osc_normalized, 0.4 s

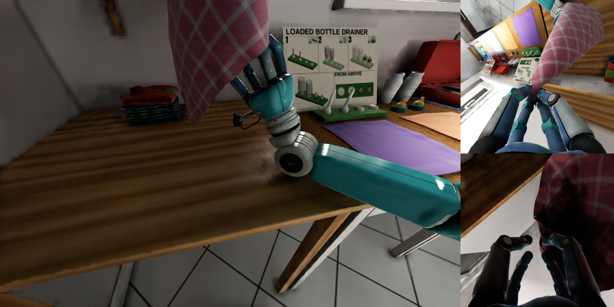R 458 -100 989, 42 42 81, -90 8 42, 26, tips 0 -20 123, 20 0 123, 0 19 123, -20 0 123. L 460 -48 1295, 22 -61 -76, -42 65 -64, 0, tips 0 5 126, 8 0 124, 0 -8 125, -6 0 128. Base. Head -11 37. Camera 162 -17 996, 78 -16 -60, -20 -98 0

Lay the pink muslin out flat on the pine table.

[0.014, 0.035, 0.031, 0.000, 0.000, 0.000, 0.58, 0.000, 0.000, 0.000, 0.000, 0.000, 0.000, 0.000, 0.000, 0.000, 0.000, 0.000, 0.000, 0.000, 0.000, 0.000, 0.000, 0.000, 0.000, 0.99, 0.000, 0.000, 0.000, 0.000, 0.000, 0.000, 0.000, 0.000, 0.000, 0.000, 0.000, 0.000, 0.000, 0.000, 0.000, 0.000, 0.000]
